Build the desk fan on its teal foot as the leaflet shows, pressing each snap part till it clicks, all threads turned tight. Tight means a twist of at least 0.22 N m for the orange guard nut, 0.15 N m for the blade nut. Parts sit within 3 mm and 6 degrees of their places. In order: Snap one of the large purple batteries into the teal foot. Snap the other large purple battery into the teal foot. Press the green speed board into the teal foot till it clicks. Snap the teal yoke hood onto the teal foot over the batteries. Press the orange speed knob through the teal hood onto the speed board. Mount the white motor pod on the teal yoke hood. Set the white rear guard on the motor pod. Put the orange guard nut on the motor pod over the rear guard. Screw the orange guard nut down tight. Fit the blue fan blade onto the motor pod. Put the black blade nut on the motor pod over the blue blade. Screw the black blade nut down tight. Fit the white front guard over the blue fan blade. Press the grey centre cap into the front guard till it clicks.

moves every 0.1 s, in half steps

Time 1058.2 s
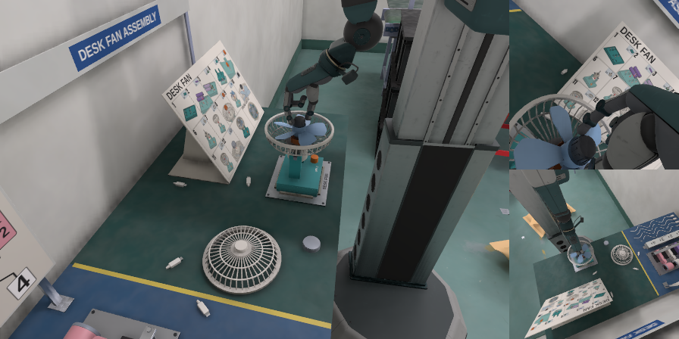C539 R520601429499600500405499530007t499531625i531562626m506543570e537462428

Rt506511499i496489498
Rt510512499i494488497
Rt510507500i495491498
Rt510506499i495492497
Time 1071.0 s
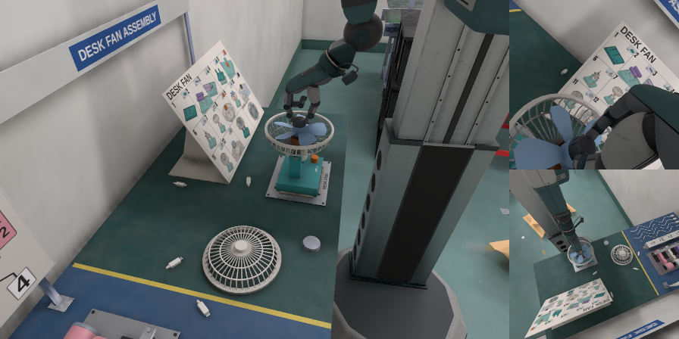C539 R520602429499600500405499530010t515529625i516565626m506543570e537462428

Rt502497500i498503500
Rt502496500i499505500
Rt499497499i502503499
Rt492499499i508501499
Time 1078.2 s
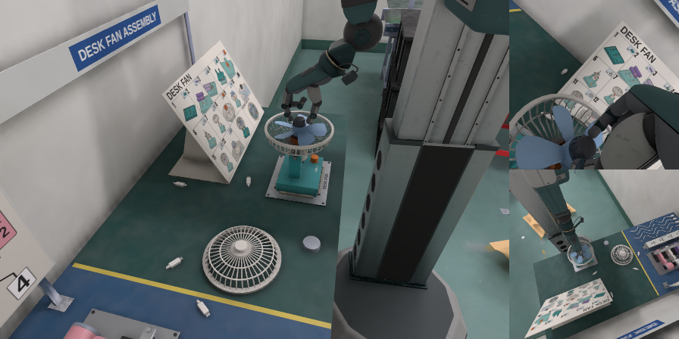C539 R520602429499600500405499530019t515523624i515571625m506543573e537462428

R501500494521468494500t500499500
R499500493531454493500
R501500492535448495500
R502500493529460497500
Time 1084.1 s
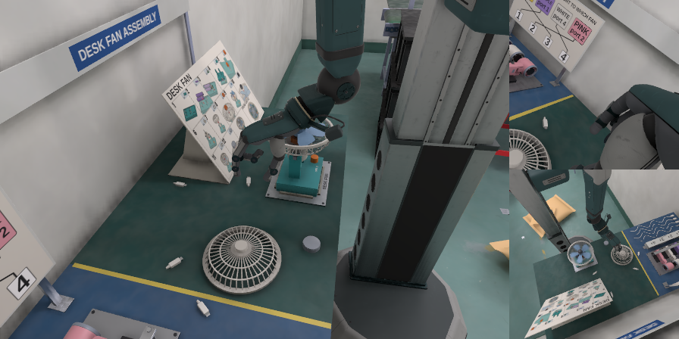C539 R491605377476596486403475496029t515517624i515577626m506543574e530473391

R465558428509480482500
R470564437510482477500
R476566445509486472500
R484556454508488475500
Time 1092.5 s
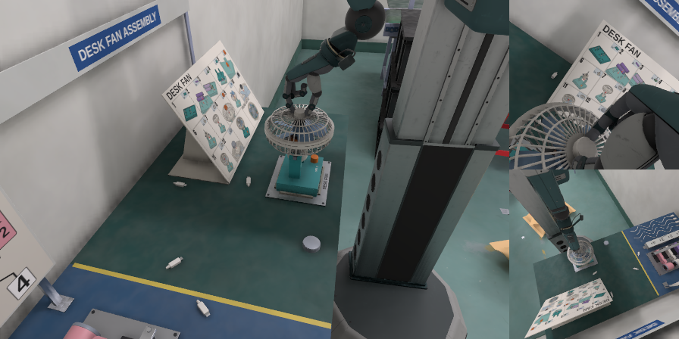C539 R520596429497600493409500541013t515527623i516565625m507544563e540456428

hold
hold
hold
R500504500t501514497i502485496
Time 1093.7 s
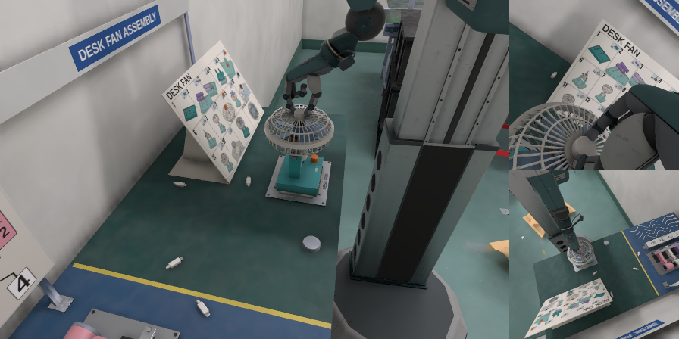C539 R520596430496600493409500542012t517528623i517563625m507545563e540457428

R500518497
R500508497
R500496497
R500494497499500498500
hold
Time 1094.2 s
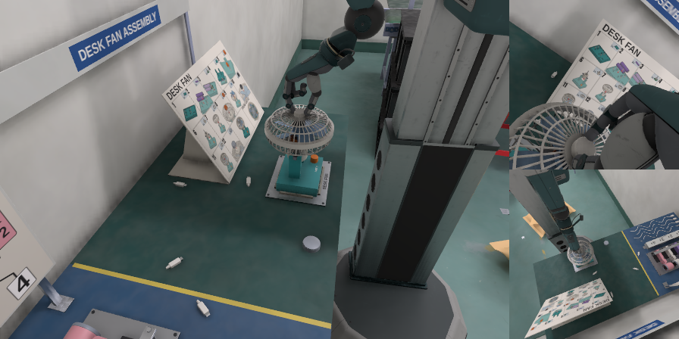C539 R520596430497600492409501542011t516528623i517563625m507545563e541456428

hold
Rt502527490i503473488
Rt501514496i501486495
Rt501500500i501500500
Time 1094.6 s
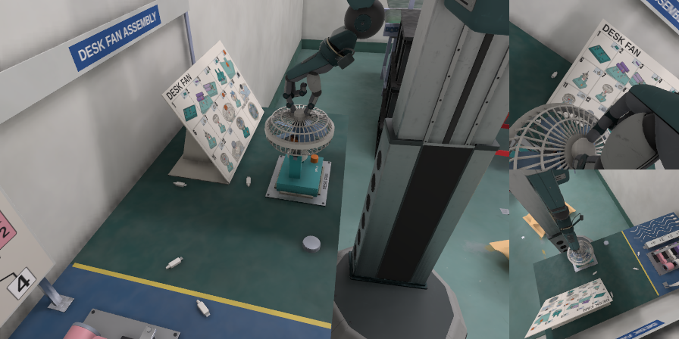C539 R520596429498600492409501542011t515528623i515563625m507545563e541455428

Rt501498500i501502500
Rt501496500i501503500
Rt500491500i501508500m500499503
Ri500509500m500498506
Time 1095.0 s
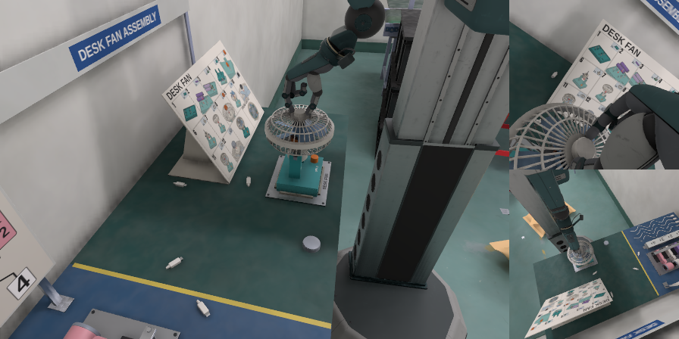C539 R520595429497600492409501542016t516525624i517567625m507545563e541455428

Rt499495500i498506500m500498507
Rm500500506
Rm500500505
Rt500500501
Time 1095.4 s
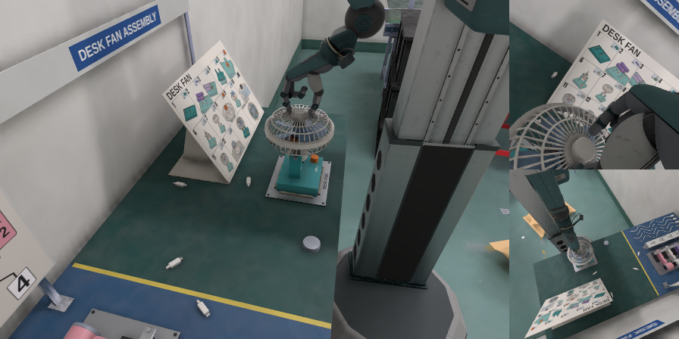C539 R520595429497600492409501542026t515518624i515575625m507544572e541455428

R500492500
R500480500
R500470500
R500466500
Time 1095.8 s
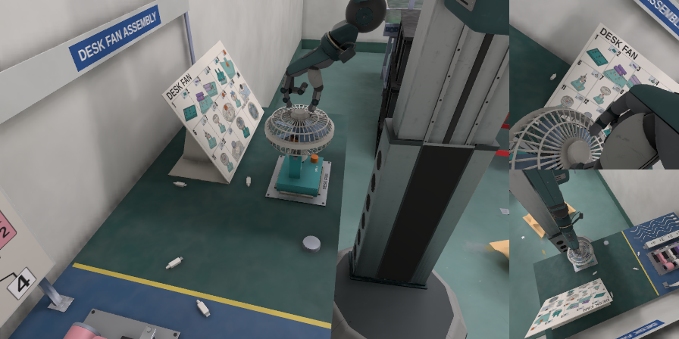C539 R520592429497600492409501542026t516518625i515575625m507543574e543451427

R500472500m500500501
R500486500
hold
hold
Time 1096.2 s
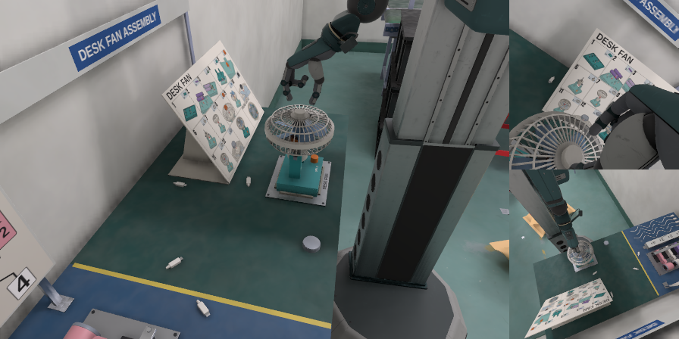C539 R520588429497600492409501542026t516518625i515575625m507543574e545447426

R500502474499496506500t500494500i500506500
R502502445499490511500t500492500i500508500
R500504420498486517500
R500508408495482519500
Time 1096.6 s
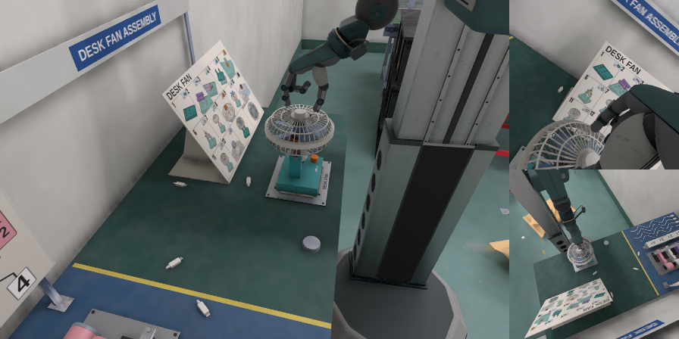C539 R520588419491599491407494536036t515512625i515582625m507543574e541451420

R500508402494480521500
R499510400492480519500
R499516400491480518500
R500526402489480514500
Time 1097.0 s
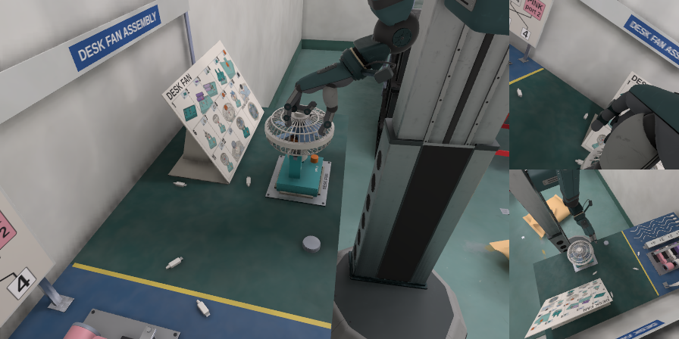C539 R520591399479596484404483522037t515511625i515582625m507543574e534461405

R502542411489482509500
R504558422491484502500
R505574437493486495500
R507582448496490488500
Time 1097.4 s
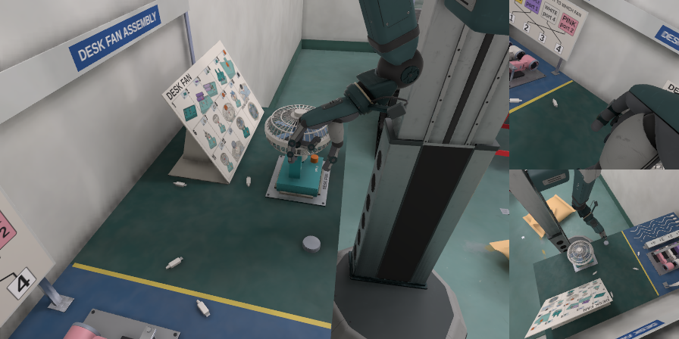C539 R521603382480595475402482512037t515511625i515583625m507543574e530476390

R507588458497492487500
R508590465499494486500
R506588469500494484500
R506582472500494484500
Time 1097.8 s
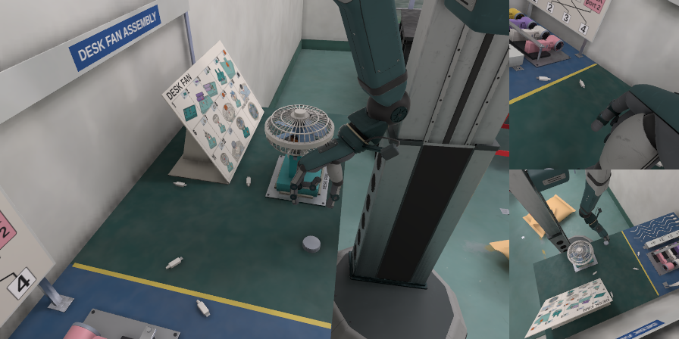C539 R523622374492596474400493506037t515511625i515583625m507543574e529491383

R505564478501496489500
R505546483501496492500
R502524490501498494500
R500508497
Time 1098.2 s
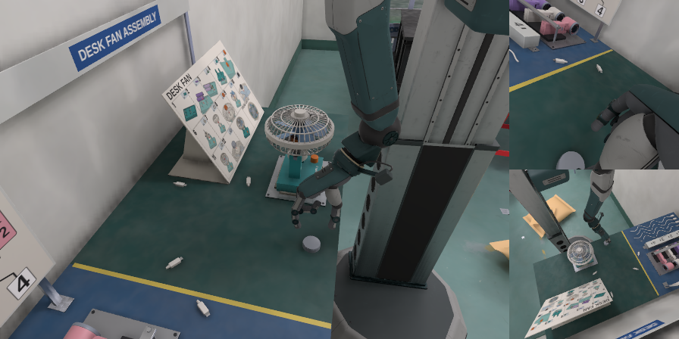C539 R524633370499597474400500504037t515511625i515583625m507543574e530499379

hold
hold
R501518502
R501540502
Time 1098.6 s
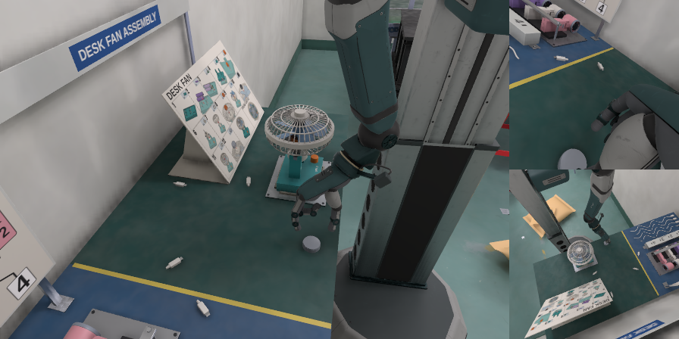C539 R524636370499597474400500504037t515511625i515583625m507543574e530500379

R500548500
R498548501
R500542503
R501532502
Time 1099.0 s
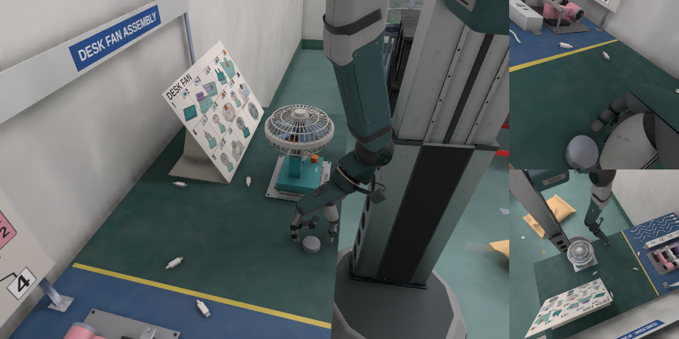C539 R524646370499597474400500504037t515511625i515583625m507543574e531510380

R500518500
hold
hold
hold
Rt500514500i500488500
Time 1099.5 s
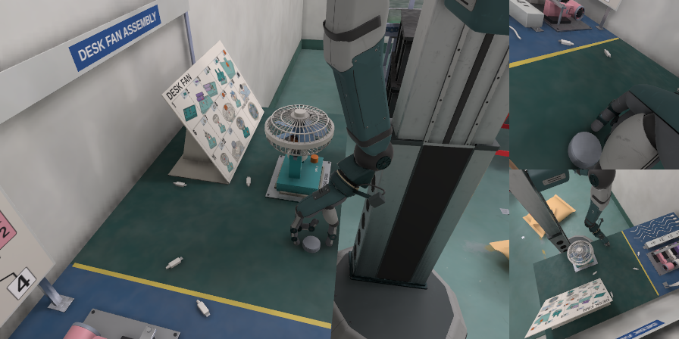C539 R524647370499597474400500504037t515511625i515582625m507543574e531512380

hold
Rt500513500i500488500
Rt500502499i500498500
Rt500511497i501489498m500500498
Rt502520494i503480494m500500497
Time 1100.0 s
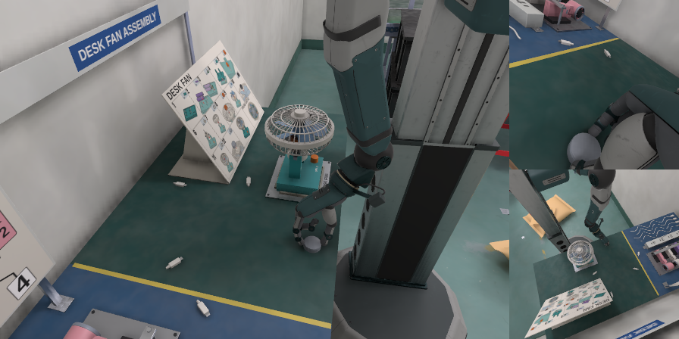C539 R524647370499597474400500504020t515523624i515572625m507543573e531512380

Rt502524493i503476493m500500497
Rt502525492i503475492m500500497
Rt502525493m500500497
Rm500500497
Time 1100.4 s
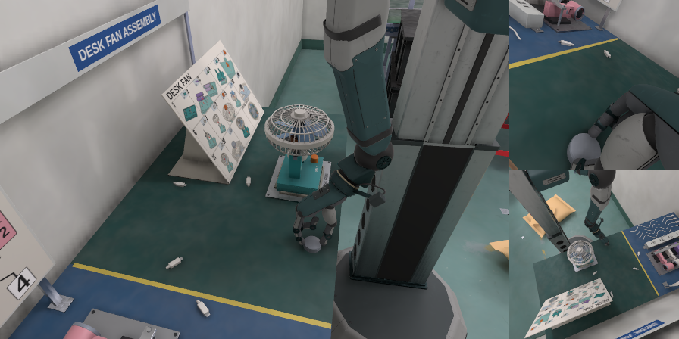C539 R524647370499597474400500504018t515524624i515570625m507543569e531512380

R500494500m500500497
R500480500
R501468502i503480494m500500497
R500460500
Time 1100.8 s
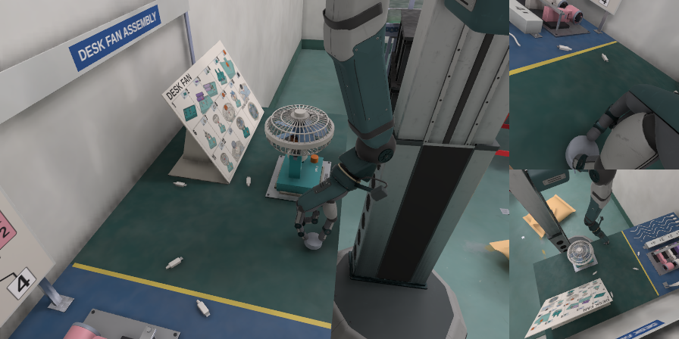C539 R524642371499597474400500504011t516529624i516565624m507543566e530508380

R500466500i503481494m500500497
R500484500t501518494i502483494m500501498
R500496500t501514496i502487496
Rt501510497i502491497m500501499
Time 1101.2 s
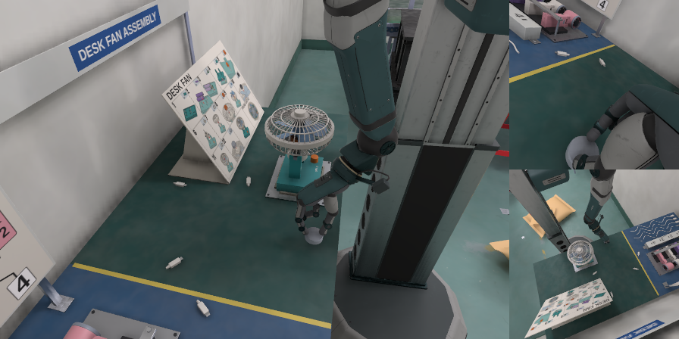C539 R524639371499597474400500504007t516531623i516562624m507544563e530504380

Rt500507498i501494498
R494486502500502500500t499491502i498510503m499499511
R486460509500504500500t499490503
R485452510500504500500
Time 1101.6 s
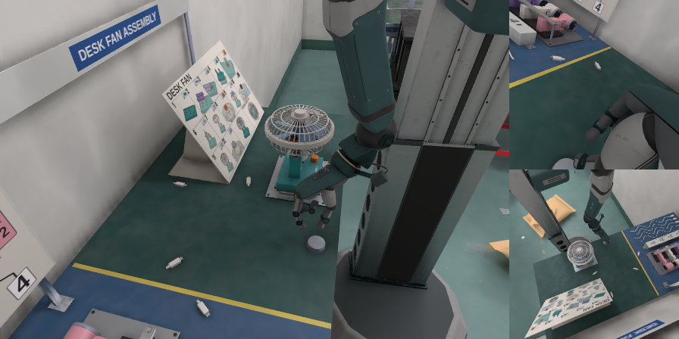C539 R522633372498597474400500506011t515529624i515566625m506543573e529500380

Rt500497501m500500502
R498494501500502500500m500501501
R500500500
R500500500500500500500t500497500i500502500
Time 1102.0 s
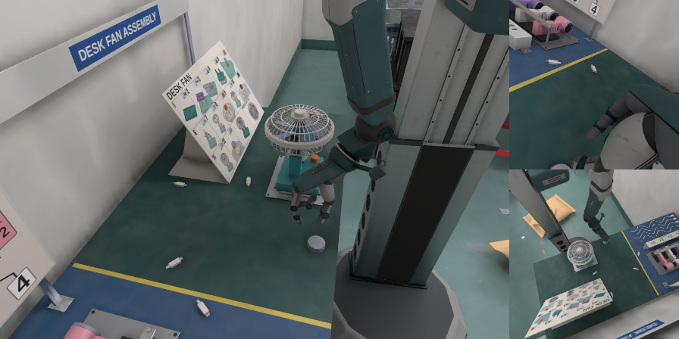C539 R522631372498597474400500507014t515527624i515567625m506544574e529496381

R509510498t500485500i500514500
R521524494497500500500t500484500i500515500
R525530493496502501500
R521526494496502501500t500495500
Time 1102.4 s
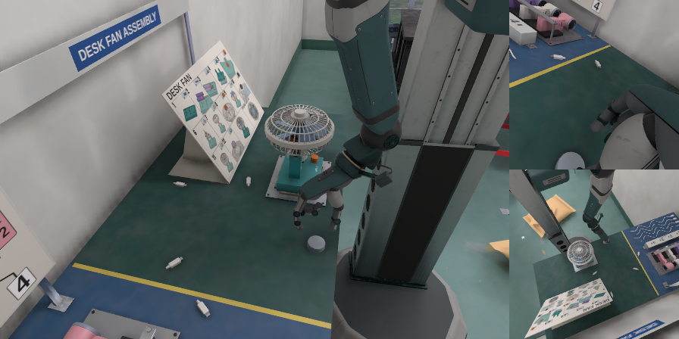C539 R526636371498596472400500507037t515511624i515582625m506544574e530501380

R513516497
R507508499
R502502499
hold
hold
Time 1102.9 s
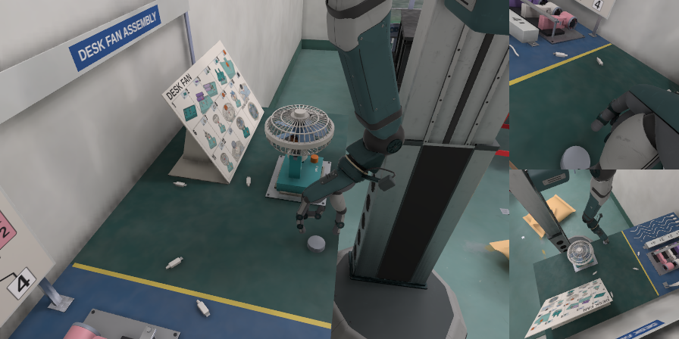C539 R527638371498596471400500507038t515510624i515583625m506544574e530504379

hold
hold
R500500497
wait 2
R500522500
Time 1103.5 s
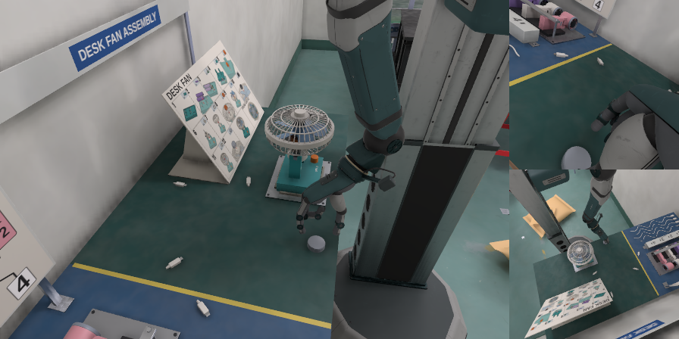C539 R527638370498596471400500507038t515510624i515583625m506544574e530504379

R500544500498500501500
R500548500
R500540500500500500500
R500522500
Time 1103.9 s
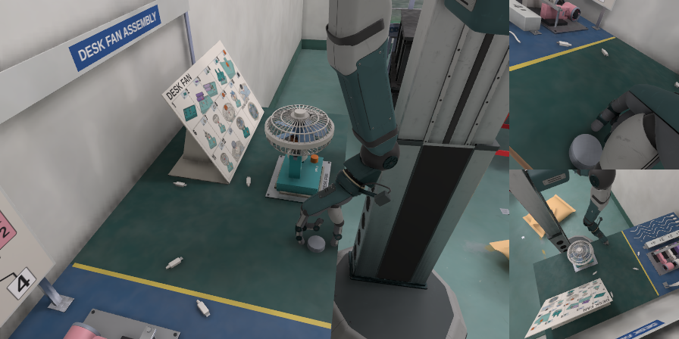C539 R527648370498596471400500507038t515510624i515583625m506544574e531513379

hold
R498500501
hold
Rt500507500i500494500
Rt500513500i500488500
Rt500513500i500488500
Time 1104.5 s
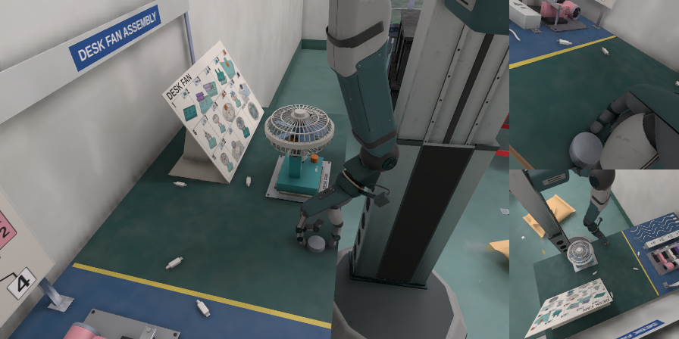C539 R527648370498596471400500507029t515516625i515577625m506544574e532514379

Rt500510500i500490500
Rt500504499i500494499m500500499
Rt501514496i502485496m500500497
Rt502523493i503476493m500500497
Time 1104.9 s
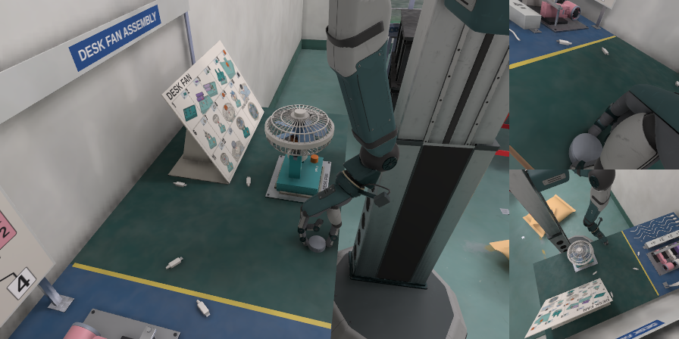C539 R527648370498596471400500507021t515521624i515571625m506544573e532514379

Rt502524493m500500497
Rt502526492i503475492m500500497
Rm500500497
R500498500t502525493m500500497
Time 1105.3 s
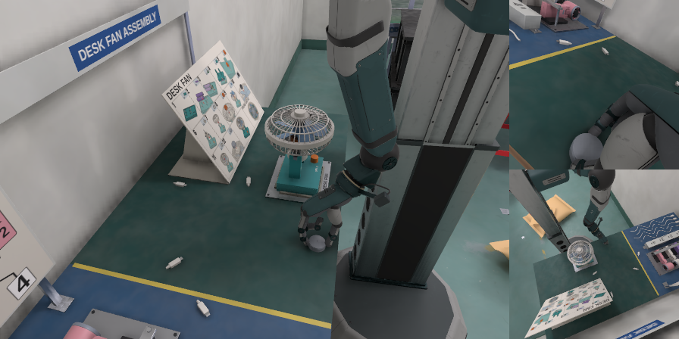C539 R527648370498596471400500507019t516523624i515570625m506544569e532514379

R500486500
R500472500m500500497
R500462500
R500460500m500500497
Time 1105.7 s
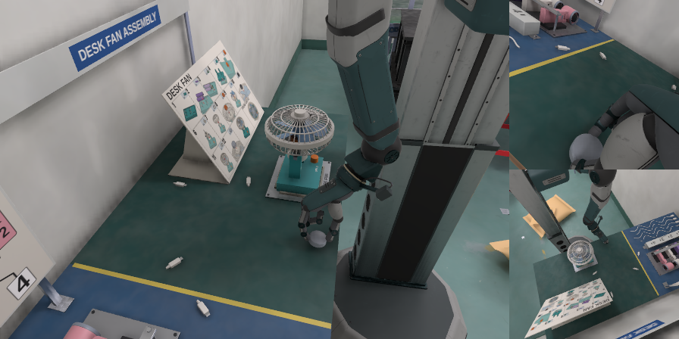C539 R527642370498596471400500507019t515523624i514570625m506544566e531509379

R500476500
R500492500t501525492m500501498
hold
hold
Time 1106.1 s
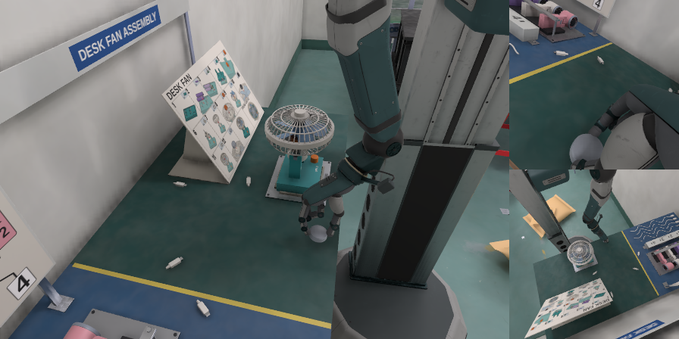C539 R527639370498596471400500507020t515523624i514570625m506545563e530506379

R491474505500502500500
R482444509500506500500
R476424515500506500500
R470412517500508500500
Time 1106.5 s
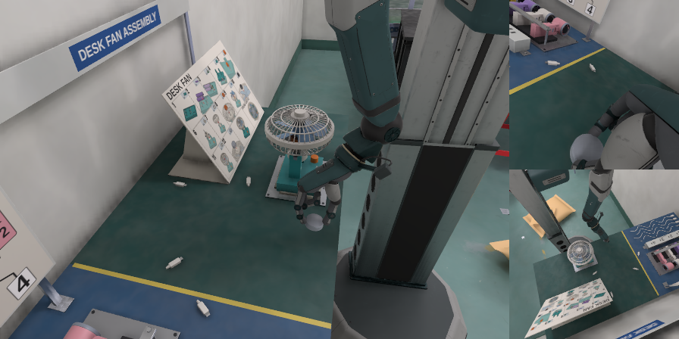C539 R524631372497596471400500510020t514523624i514570625m506545563e529495381

R468406518500508500500
R468404518500508500500
R468404518500508500500
R467404519500508500500
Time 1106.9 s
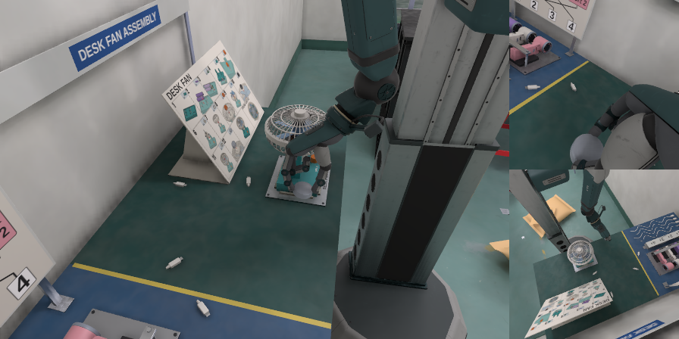C539 R516608376495595471401500516020t514523624i514570625m506545563e531472387

R468406524500508500500
R470410530500510500500
R470418545500514500500
R472430561500518500500
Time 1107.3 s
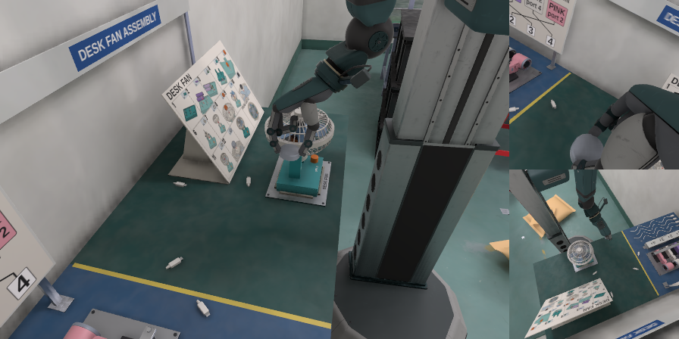C539 R509588383492595471403500524020t514523624i514570625m506545563e540451394

R479450582500522500500
R484470595501526502500
R492488602500528503500
R502502604501528502500
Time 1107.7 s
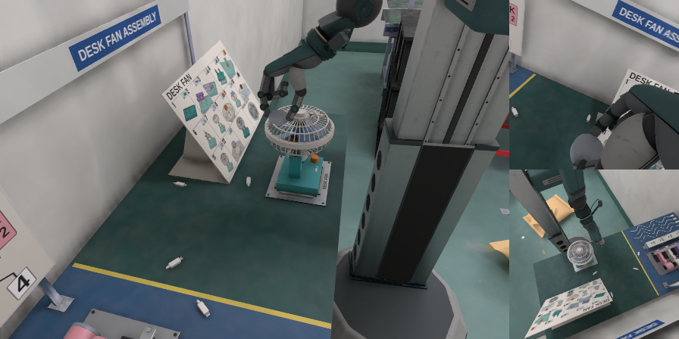C539 R505581399487595472408499539020t514523624i514570625m506545563e544444407

R517512604500528500500
R532520597500528500500
R551528582501526502500
R561532566501522502500
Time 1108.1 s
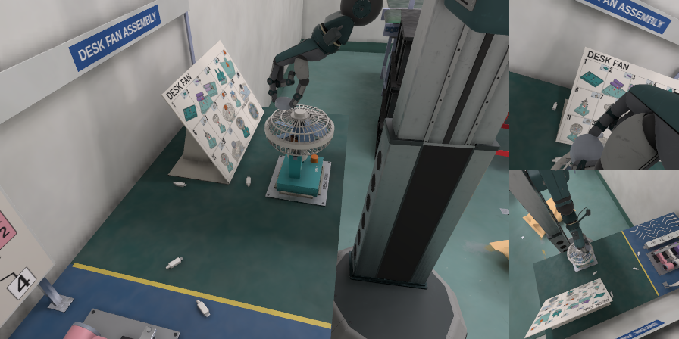C539 R511585421480595475419499559020t514523624i514570625m506545563e543448421

R557530549501518502500
R543522534501512502500
R526512520502506499500
hold
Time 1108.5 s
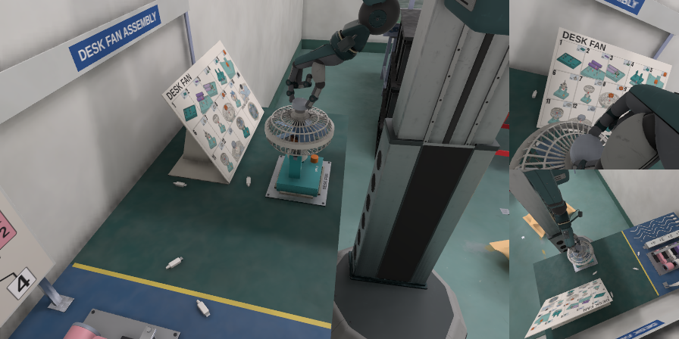C539 R520589429478595478425498566020t514523624i514570625m506545563e542454429

R501500502500502500500
hold
hold
R500502503494510502500t503526493i504474492
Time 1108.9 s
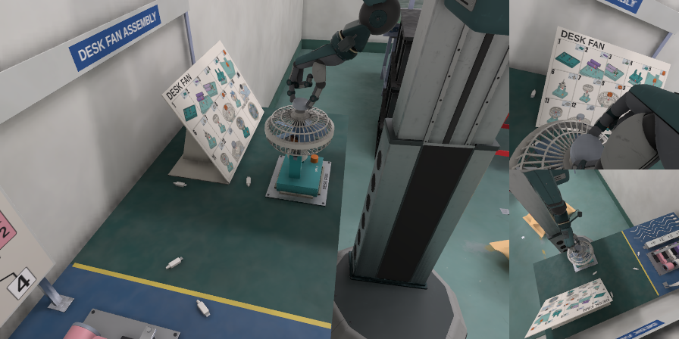C539 R520589429478595478426498567020t514523624i514570625m506545563e542454429

R503504503485520504500t503527492i505473491
R503504503482524507500
R503502503482522507500
R504502502483522504500
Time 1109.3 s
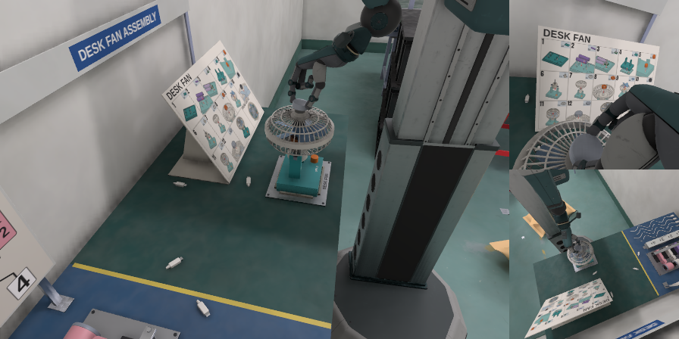C539 R520590429471591471436503576020t513523624i517569625m506545563e541456430

R504504502483524504500
R503504503482524507500t505528492
R503504503484522505500
R501508502490514503500
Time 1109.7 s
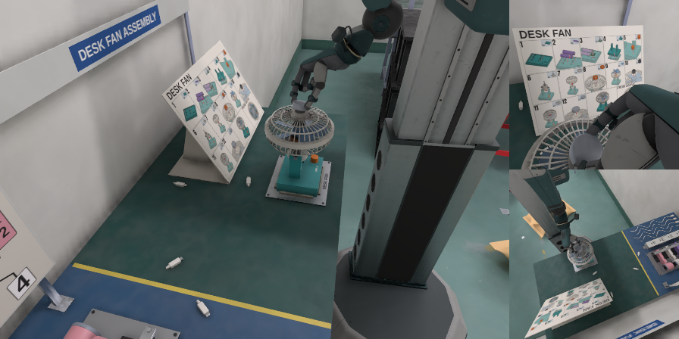C539 R521591430461585465451513586019t513523624i517569625m506545563e541458431

R501514502
R500516500t506528491
R500514500
R500514500
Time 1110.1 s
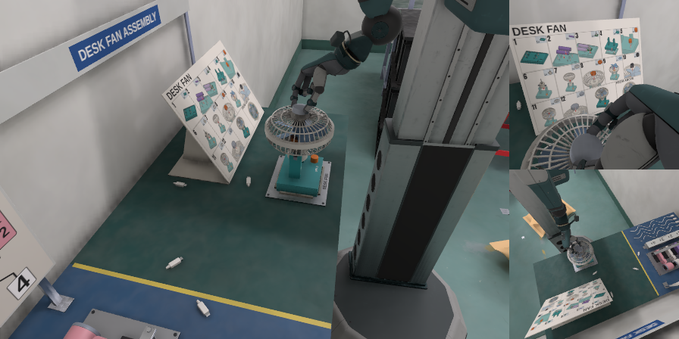C539 R521594430460584464453515587019t515523624i517569625m506545563e539461432

R500512500t505529491i502473491
R502516499t499519494i501483494
R503520500t497513497i500488497m500500501
R503522500t496508498i499494498m500499502
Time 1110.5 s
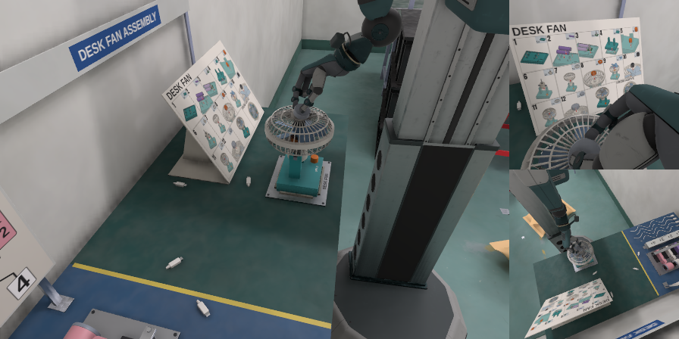C539 R520594430459584464453514587010t521529623i518562624m506545563e539462432

R503526500t495503500i499498500m500499503
Rt495502500i499499500m500499504
hold
R503508503m500500503
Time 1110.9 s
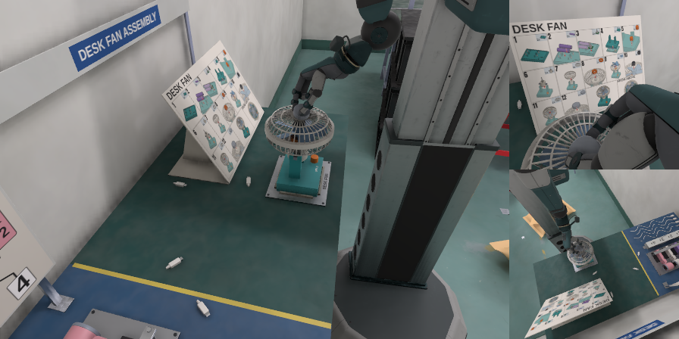C539 R520595429459584464453514587013t524525624i517564624m506544567e538463432

R505498503
R505498503m500500502
hold
R503502503
